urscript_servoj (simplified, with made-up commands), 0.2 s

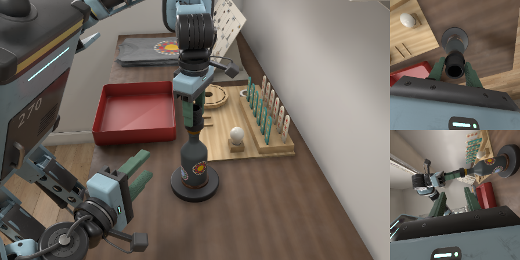R joints 85 78 -76 123 4 30 -22, 440 -177 255, 28 96 -1, 0 -1 -100, 44. L joints 144 14 -111 91 116 -77 54, 496 31 241, -1 0 -100, -27 -96 0, 47. Torso joints 399. Base. Camera 633 -608 695, -16 78 -61, 98 20 -1
right: servoj([1.4880, 1.3602, -1.3308, 2.1474, 0.0687, 0.5180, -0.3885])
right: rq_move(153)
left: servoj([2.5058, 0.2411, -1.9338, 1.5872, 2.0309, -1.3436, 0.9361])
left: rq_move(147)
set_torso([0.399])
set_base([0.000, 0.000, 0.0000])

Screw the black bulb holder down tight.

right: servoj([1.4904, 1.3614, -1.3301, 2.1488, 0.0677, 0.5174, -0.3855])
left: servoj([2.5561, 0.2191, -1.9965, 1.5849, 2.0870, -1.3022, 1.3821])
set_torso([0.398])
